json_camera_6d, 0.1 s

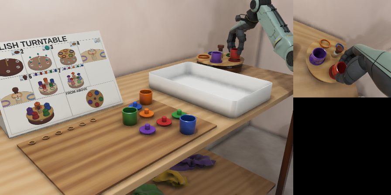R 453 -241 1437, 0 92 38, -24 -37 90, 43, tips 20 25 149, 31 87 150, 8 87 150, -14 51 68. Base. Camera 1245, -1 -92 -38
{"arm": {"position": [0.453, -0.241, 1.437], "rotation": [-0.971, 0.093, -0.219, -0.238, -0.370, 0.898], "gripper": 0.043, "thumb": [0.020, 0.025, 0.149], "index": [0.031, 0.087, 0.150], "middle": [0.008, 0.087, 0.150], "ring": [-0.014, 0.051, 0.068]}, "base": [0.000, 0.000, 0.000]}

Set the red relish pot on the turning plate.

{"arm": {"position": [0.453, -0.231, 1.440], "rotation": [-0.971, 0.093, -0.219, -0.238, -0.371, 0.898], "gripper": 0.028, "thumb": [0.021, 0.038, 0.147], "index": [0.029, 0.080, 0.149], "middle": [0.009, 0.081, 0.149], "ring": [-0.013, 0.051, 0.068]}, "base": [0.000, 0.000, 0.000]}
